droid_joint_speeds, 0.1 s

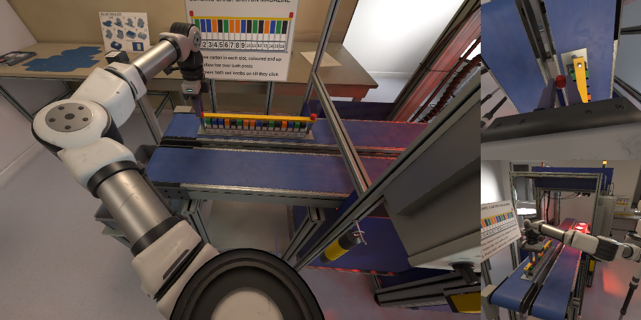R joints -58 109 90 75 72 95 -108, 799 198 1023, 0 0 -100, 100 1 0, 21. Torso joints 606. Base. Camera 248 6 1395, 66 5 -75, 8 -100 0

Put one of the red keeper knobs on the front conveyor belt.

[-0.54, 0.08, -0.15, 1.00, -0.12, -0.17, -0.46, 1.00, 0.000, 0.000, 0.000, 0.00]
